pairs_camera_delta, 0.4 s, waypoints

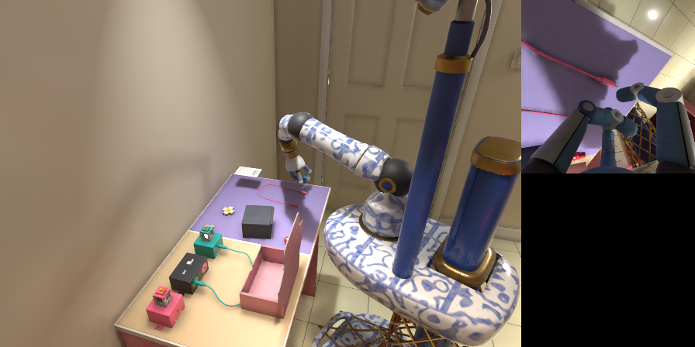R 188 54 1547, 32 87 37, 84 -8 -53, 31, tips 0 29 103, 18 11 133, -18 11 133. Base. Camera 892, -4 -86 -51

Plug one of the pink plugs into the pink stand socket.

position x=-10 y=+33 z=+33 rotation rx=+0.0 ry=+0.5 rz=+0.2 grip=+1 thumb thumb_x=+0 thumb_y=+0 thumb_z=+0 index index_x=+0 index_y=+0 index_z=+0 middle middle_x=+0 middle_y=+0 middle_z=+0 | base forward=+0 left=+0 turn_left=+0.0
